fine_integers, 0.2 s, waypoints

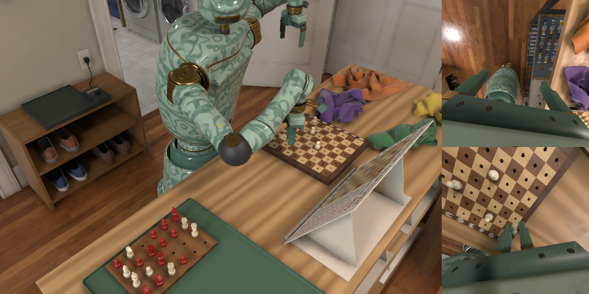R 472 -137 860, -1 -1 -100, 50 -86 1, 16. L 263 428 946, 0 0 -100, 89 -46 0, 110. Base. Camera 742 -1084 1630, -38 67 -64, 88 47 -3
47243,-13704,86006,30222,8166,-139,1636,26289,42835,94645,26858,16232,57,11000,0,0,0

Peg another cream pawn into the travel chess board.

47651,-11110,85655,30323,8150,-74,37,26259,42817,94653,26845,16227,51,11000,-5,0,0
